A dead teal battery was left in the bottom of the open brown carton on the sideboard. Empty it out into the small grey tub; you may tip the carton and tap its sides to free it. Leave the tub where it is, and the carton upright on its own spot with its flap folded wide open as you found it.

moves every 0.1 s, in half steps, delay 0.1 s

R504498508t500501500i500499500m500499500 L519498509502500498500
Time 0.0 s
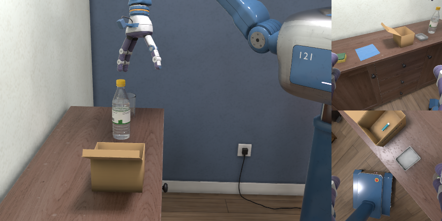C519 R481563535502595469423521560126t500425646i512574647m488574647e537491615 L592559418411534531536512592126t500575645i512426647m488426647e711512445

R510494495496502498500t500512500i500488500m500488500 L522498507
R516490465486502499500
R518490439480504499500t500511499i500489499m500489499 L518498507500500500500
R519488421474506502500t500507499i500490499m500490499
R518486411470508504500t500506500i500489500m500489500
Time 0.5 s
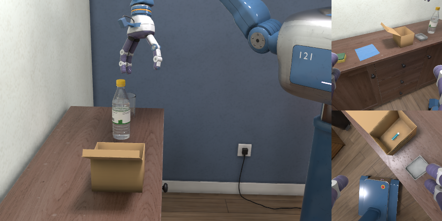C519 R484561519501589455425530559100t500440645i512557646m488557646e539486609 L592560418411534532537510592126t500575645i512426647m488426647e711512445

R514486405468512504500t500506500i500488500m500488500
R506490405470518506500t500506500i500488500m500488500
R500494408470522508500t500507500i500488500m500488500
R495500416473528512500t500508500i500488500m500488500
R487506427477532513500t500509500i500488500m500488500
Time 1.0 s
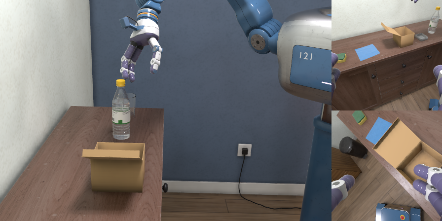C519 R484559495487577437432539562076t500449646i512541647m488541647e543479591 L592560418411534531537510592126t500575645i512426647m488426647e711512445

R483512445483534515500t500509500i500488500m500488500
R477516459489534515500t500509500i500488500m500488500
R475522478495534516500t500509500i500495500m500495500
R475526492499536516500t500511500i500495500m500495500
R480532505503536516500t500512500
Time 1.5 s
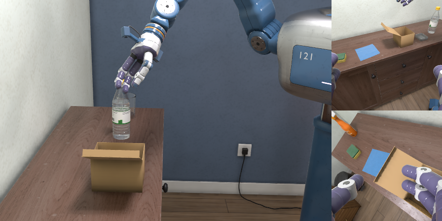C519 R477565485458569441449536578049t500462646i512528647m488528647e548476573 L592560418411534531537510592126t500575645i512426647m488426647e711512445

R483534515507536516500t500501500i500499500m500499500
R485532523509534515500t500508498i500492498m500492498
R490534531513532515500t500505500i500499500m500499500
R492534539515532517500t500510498i500494499m500494499
R497532542515532517500t500502501i500503501m500503501
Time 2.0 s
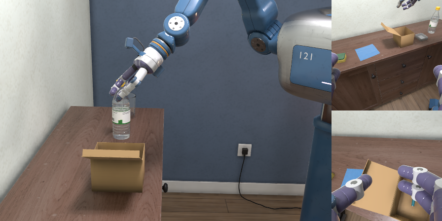C519 R471573491433565464471522593033t500473645i512523646m488523646e554477559 L592560418412534532537510592126t500575645i512426647m488426647e711512445

R501528546517532515500
R503524550519530513500t500498501
R507522552519528513500
R509520550517526511500
R509512542515520509500
